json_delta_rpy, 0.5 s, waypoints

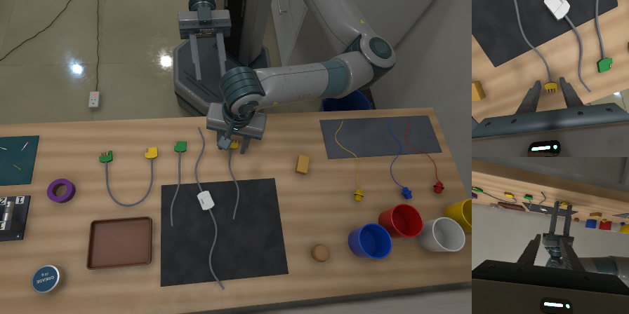R 496 359 940, 65 73 -21, -75 66 0, 50. L 558 490 815, 1 0 -100, 49 -87 0, 50. Camera 820 653 1513, -33 -18 -93, -64 76 8

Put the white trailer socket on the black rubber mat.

{"left": {"position": {"x": -34.1, "y": 19.1, "z": 85.8}, "rotation": {"roll": 0.0, "pitch": -0.1, "yaw": 0.0}}}
